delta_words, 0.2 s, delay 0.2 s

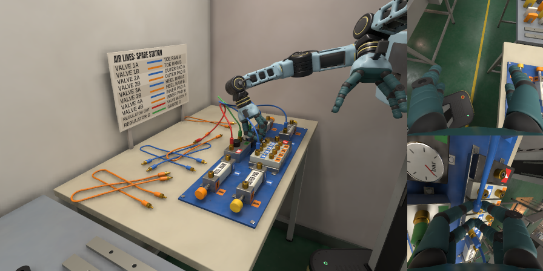R 215 408 913, 42 86 -29, 84 -49 -23, 8, tips 19 -9 130, 19 16 131, -19 4 130, -19 -6 130. L 389 184 572, -23 77 -60, -94 0 35, 112, tips 19 66 131, 19 -66 131, -19 -66 131, -19 66 131. Base. Camera 495, -1 40 92, 100 2 0

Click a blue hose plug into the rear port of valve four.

R up 10 tipaway 0 close 8t500515492i500476488m500479486r500520488 L right 0 tipaway 0 B500500500
